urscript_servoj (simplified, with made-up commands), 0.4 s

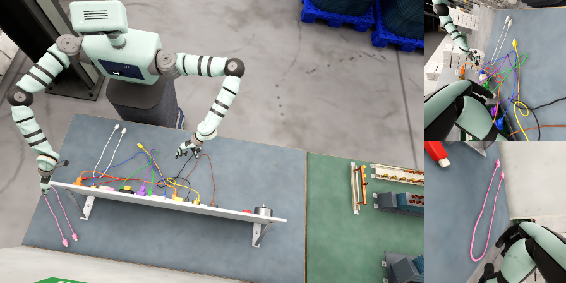R joints 90 46 -114 68 58 -48 72, 669 -313 42, 9 -49 -86, 98 18 0, 19, tips 13 17 91, 14 61 92, 5 37 63. L joints 92 110 -108 119 148 -28 -97, 435 370 171, 50 8 -86, -17 99 -1, 61, tips 13 10 103, 12 -89 104, 5 -37 62. Torso joints 236. Base. Camera 760 481 1290, -36 0 -93, -15 99 6
right: servoj([1.5659, 0.8099, -1.9928, 1.1933, 1.0167, -0.8419, 1.2546])
right: rq_move(195)
right: set_thumb([0.013, 0.017, 0.091])
right: set_index([0.014, 0.061, 0.092])
right: set_middle([0.005, 0.037, 0.063])
left: servoj([1.6050, 1.9225, -1.8934, 2.0730, 2.5809, -0.4832, -1.6898])
left: rq_move(63)
left: set_thumb([0.013, 0.010, 0.103])
left: set_index([0.012, -0.089, 0.104])
left: set_middle([0.005, -0.037, 0.062])
set_torso([0.236])
set_base([0.000, 0.000, 0.0000])

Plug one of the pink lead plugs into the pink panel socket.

right: servoj([1.5596, 0.8015, -1.9895, 1.1857, 1.0181, -0.8471, 1.2640])
right: rq_move(193)
right: set_middle([0.005, 0.036, 0.063])
left: servoj([1.6060, 1.9210, -1.8940, 2.0727, 2.5748, -0.4830, -1.6829])
left: rq_move(64)
left: set_thumb([0.012, 0.011, 0.103])
set_base([0.000, 0.000, 0.0002])
